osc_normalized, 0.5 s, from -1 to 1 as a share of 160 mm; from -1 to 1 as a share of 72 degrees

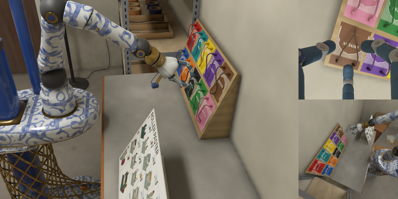R 613 -98 317, 76 5 -65, 6 99 15, 44, tips 0 -30 146, 26 15 146, -26 15 147. Base. Camera 331 -1135 963, 10 81 -57, 99 -12 -1

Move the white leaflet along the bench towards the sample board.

[-0.123, 0.001, 0.335, 0.275, 0.126, -0.286, 0.39, 0.000, 0.000, 0.000, 0.000, 0.000, 0.000, 0.000, 0.000, 0.000, 0.000, 0.000, 0.000]
